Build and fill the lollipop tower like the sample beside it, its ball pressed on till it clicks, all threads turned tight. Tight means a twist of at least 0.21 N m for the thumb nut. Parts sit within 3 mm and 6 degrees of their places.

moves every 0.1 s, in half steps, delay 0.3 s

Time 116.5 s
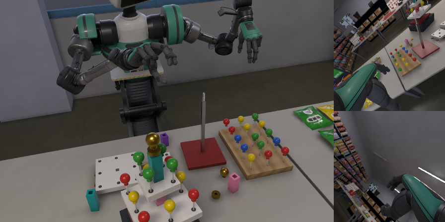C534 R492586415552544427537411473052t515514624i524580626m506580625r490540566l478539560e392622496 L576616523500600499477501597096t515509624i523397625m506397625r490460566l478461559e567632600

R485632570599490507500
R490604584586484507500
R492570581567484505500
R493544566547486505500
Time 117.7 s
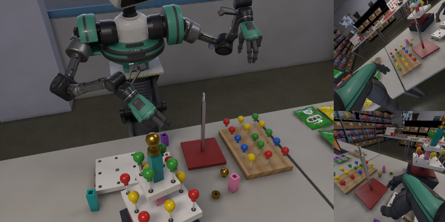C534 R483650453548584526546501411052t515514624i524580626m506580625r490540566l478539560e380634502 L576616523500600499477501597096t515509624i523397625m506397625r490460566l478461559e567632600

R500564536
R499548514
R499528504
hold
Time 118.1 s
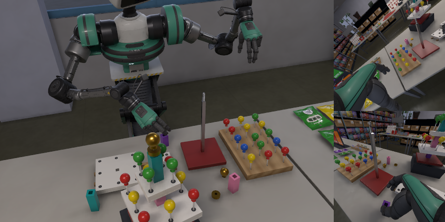C534 R483666466548584527547501412052t515514624i524580626m506580625r490540566l478539560e373642510 L576616523500600499477501597096t515509624i523397625m506397625r490460566l478461559e567632600

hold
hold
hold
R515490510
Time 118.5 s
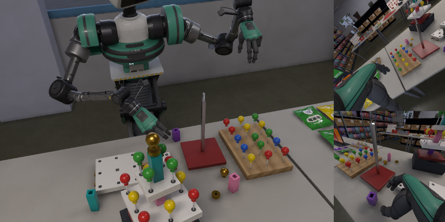C534 R483671467548584527547501412052t515514624i524580626m506580625r490540566l478539560e372644512 L576616523500600499477501597096t515509624i523397625m506397625r490460566l478461559e567632600

R534482522499502502500
R549480534
R557484538
R542504528
R518524512e512504502
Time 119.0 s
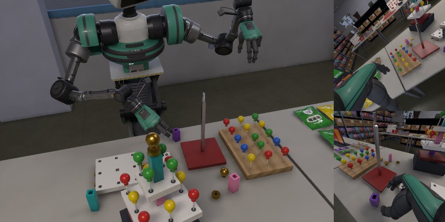C534 R486669469548584526546501411052t515514624i524580626m506580625r490540566l478539560e375645512 L575616523500600499477501597096t515509624i523397625m506397625r490460566l478461559e567632600

R505520504
R500506500499500502500
hold
hold
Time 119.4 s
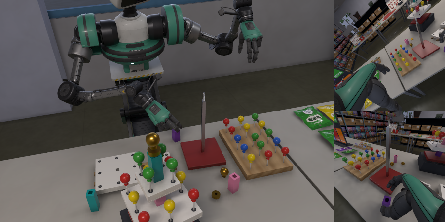C534 R495670475547584526546501411052t515514624i524580626m506580625r490540566l478539560e381647511 L576616523500600499477501597096t515509624i523397625m506397625r490460566l478461559e567632600

R499514502501498498500t500503500i500497500m500497500
R499528502t500505500i500495500m500495500
R499532502502498501500i500495500m500495500
R499528502502498501500t500504500i500494500m500495500
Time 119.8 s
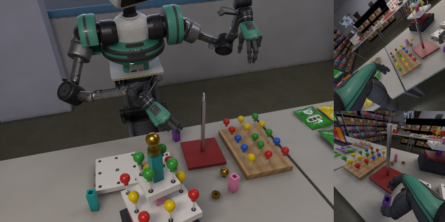C534 R495671475547585525546501411052t515514624i524580626m506580625r490540566l478539560e381646511 L576616523500600499477501597096t515509624i523397625m506397625r490460566l478461559e567632600

R499524502500498500500t500504500i500494500m500495500
R500518500t500504500i500494500m500495500
R500510500t500504500i500494500m500495500
Rt500504500i500494500m500495500
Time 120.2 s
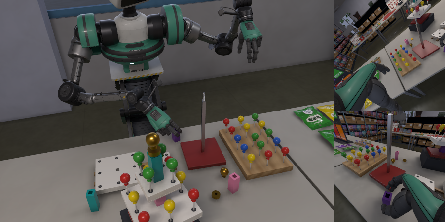C534 R495677475546584527547502412041t515518624i524574626m506574625r490540566l478539560e381648513 L576616523500600499477501597096t515509624i523397625m506397625r490460566l478461559e567632600

Rt499504500i500494500m500495500
Rt499504500i500493500m500495500
Rt500505500i500493500m500495500
Rt500499500i500498499m500498500
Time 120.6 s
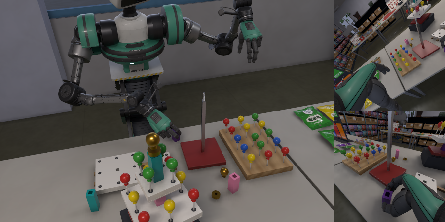C534 R495680475546584527548502412030t516523624i524568626m506569625r490540566l478539560e381649513 L576616523500600499477501597096t515509624i523397625m506397625r490460566l478461559e567632600

Rt501509498i499495498m500497499l501500499
R500496500t502518495i499492497m500494497r500500497l501500497
R500478500t502524493i498489497m500491496
R500452500i498489496r500500497l501500497
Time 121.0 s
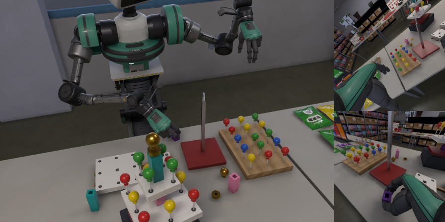C534 R495680475546584527548502412023t515524625i524562626m506564626r490540566l478539560e381649513 L576616523500600499477501597096t515509624i523397625m506397625r490460566l478461559e567632600

R501426496500502500500i498487496m499490496r500500497l501500498
R506408489500506500500l500500498
R512400482500510500500i498488496r500500497l500500498
R517398475500512500500e531460464
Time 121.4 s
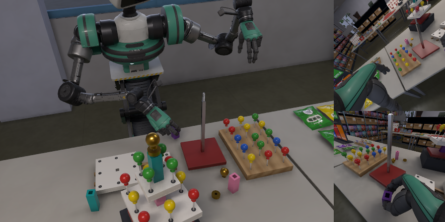C534 R495675475546584527548502412021t515527624i524562626m506563625r490540563l479539557e381648512 L576616523500600499477501597096t515509624i523397625m506397625r490460566l478461559e567632600

R518398474500514500500t503523493m500491496r500501497l500501498
R518398471500514500500
R518398471500514500500
R518398474500516500500r500501499l500501498
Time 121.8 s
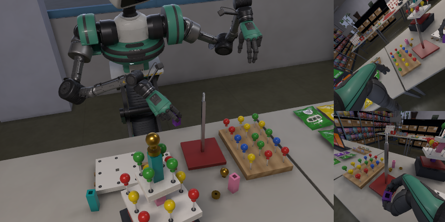C534 R497654471548584524542502409021t514526624i524561626m506563625r490540559l479540554e386641506 L576616523500600499477501597096t515509624i523397625m506397625r490460566l478461559e567632600

R518400474500516500500
R518400471500514500500
R517402472500514500500r499501499e542432480
R516408474498514499500
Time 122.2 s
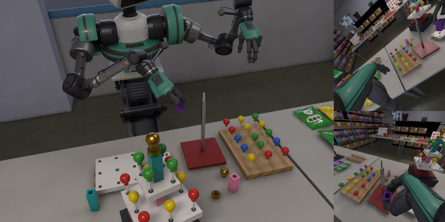C534 R501632464550585518531502405021t515526624i524561626m506563625r490541557l478541552e396631499 L576616523500600499477501597096t515509624i523397625m506397625r490460566l478461559e567632600

R512428479498512499500
R508450486500508500500
R505472494
hold
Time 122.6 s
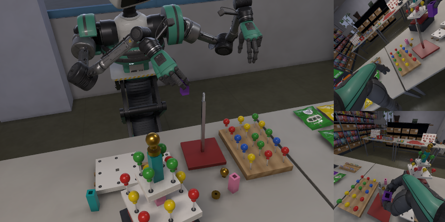C534 R505611458552584512520501402021t515526624i524561626m506563625r490542556l478541551e406617495 L576616523500600499477501597096t515509624i523397625m506397625r490460566l478461559e567632600

hold
hold
R520500491498502499500
R545500479
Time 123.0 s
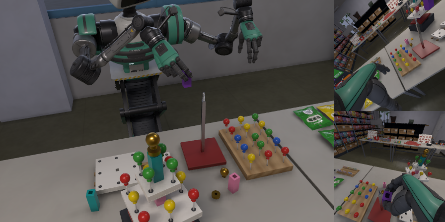C534 R507604456552585510517501401021t515526624i524561626m506563625r490542556l478541551e409611495 L576616523500600499477501597096t515509624i523397625m506397625r490460566l478461559e567632600

R560500473e545466508
R561502475e541454507
R542510482e520464503
R517522491e497484498
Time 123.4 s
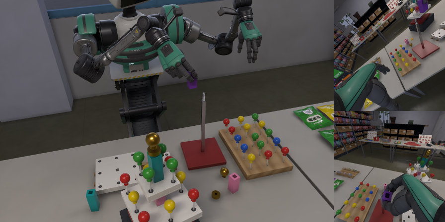C534 R513604452553584509516501401021t515526624i524561626m506563625r490542556l478541551e413610495 L575616523500600499477501597096t515509624i523397625m506397625r490460566l478461559e567632600

R502528497
R498530499
R498538499
R500550497500502503500
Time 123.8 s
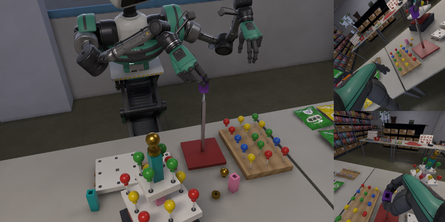C534 R520607449553584509516501401021t515526624i524561626m506563625r490542556l478541551e418603496 L576616523500600499477501597096t515509624i523397625m506397625r490460566l478461559e567632600

R501554496
R502552497
R501538498
hold
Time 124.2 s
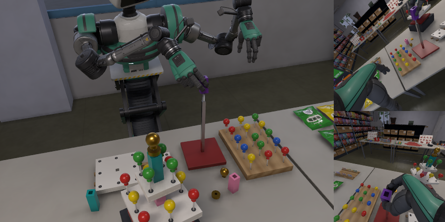C534 R520612449554584507515499401021t517526625i524561626m506562624r490542556l478541551e416606496 L575616523500600499477501597096t515509624i523397625m506397625r490460566l478461559e567632600

Ri497485495m500496499r500501499
hold
Rt505512497i497486495m500501501
hold
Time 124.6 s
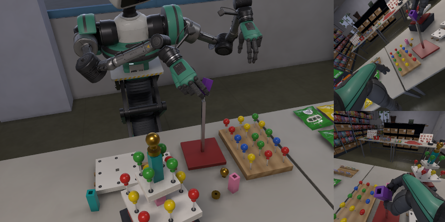C534 R520618449553584508515500401016t513529624i525563626m506558623r490542556l478541551e416610496 L576616523500600499477501597096t515509624i523397625m506397625r490460566l478461559e567632600

hold
hold
R499498502
Rt506514496
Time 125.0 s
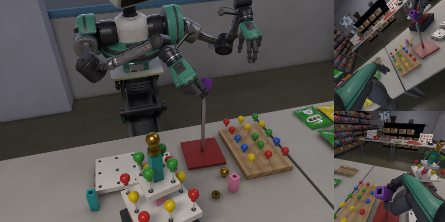C534 R520618449553585508515500401017t513529624i525563626m506559624r490543556l478541551e416610496 L576616523500600499477501597096t515509624i523397625m506397625r490460566l478461559e567632600

hold
hold
R498520499t505515496i497484495
R498544499m500499500
R500566500t505516495i497483494m500498499
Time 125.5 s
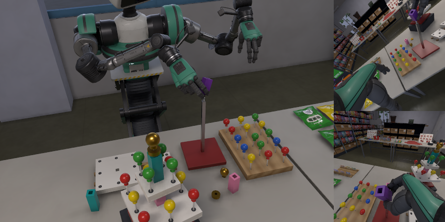C534 R520618449553585508515500401017t514529624i524563626m506559624r490543556l478541551e415610496 L576616523500600499477501597096t515509624i523397625m506397625r490460566l478461559e567632600

R502582501t504518494i496482493m500496498e486536504
R503588502i496481493
R502588504t499513496i498489497m500493497
R500590503t498513496
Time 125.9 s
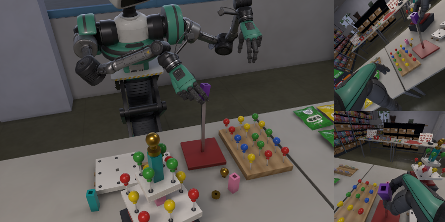C534 R520626449553584508515500401017t517530624i525564626m506560625r490543556l478541551e414614496 L575616523500600499477501597096t515509624i523397625m506397625r490460566l478461559e567632600

R500590503m500496499
R503592502i499489496
R503592502e497532513
R503586502e498526512
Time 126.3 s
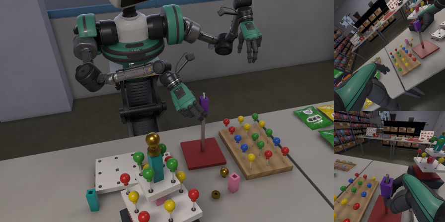C534 R520643449553584508515500401006t518537622i523558625m506557623r490543556l478541551e412622498 L575616523500600499477501597096t515509624i523397625m506397625r490460566l478461559e567632600

R500580503
R500572503
R503562502
R503548502
